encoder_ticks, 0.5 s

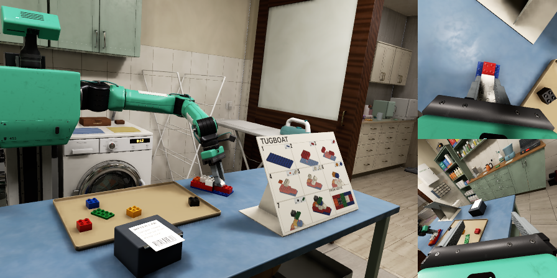R joints 40 65 -38 136 35 -43 -116, 568 -209 228, 83 48 -27, 39 -86 -33, 110. L joints 75 77 -82 99 -112 70 52, 595 551 51, 33 17 -93, 43 -90 -1, 31. Torso joints 590. Base. Camera 1438 -189 431, -77 61 -20, 61 79 8
2505,2789,1613,3590,2452,1554,727,110,2900,2925,1119,3176,778,2846,2635,31,590,0,0,2048

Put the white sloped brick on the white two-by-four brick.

2505,2789,1613,3590,2453,1554,727,110,2900,2925,1120,3176,784,2850,2633,42,589,0,0,2048
